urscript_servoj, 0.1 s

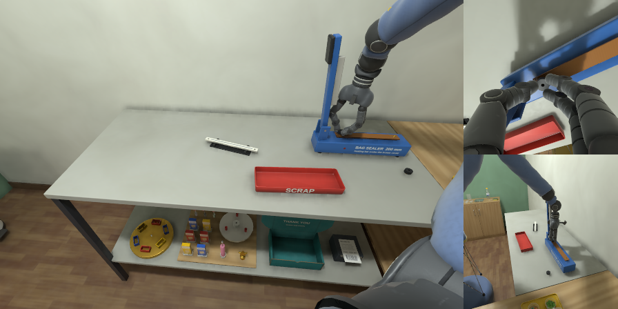R joints -23 139 -23 101 -26 35 -85, 606 -745 105, 2 4 -100, -88 -48 -4, 9, tips 0 -16 175, 15 17 178, -15 15 178. Torso joints 565. Camera 130 -43 590, 69 -32 -65, -42 -91 0
servoj([-0.4061, 2.4303, -0.4089, 1.7713, -0.4462, 0.6150, -1.4802])
rq_move(239)
set_thumb([0.000, -0.016, 0.175])
set_index([0.015, 0.017, 0.178])
set_middle([-0.015, 0.015, 0.178])
set_torso([0.565])

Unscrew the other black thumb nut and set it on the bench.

servoj([-0.4073, 2.4272, -0.4105, 1.7721, -0.4367, 0.6125, -1.5000])
rq_move(255)
set_thumb([0.000, -0.015, 0.175])
set_index([0.015, 0.010, 0.176])
set_middle([-0.015, 0.013, 0.178])
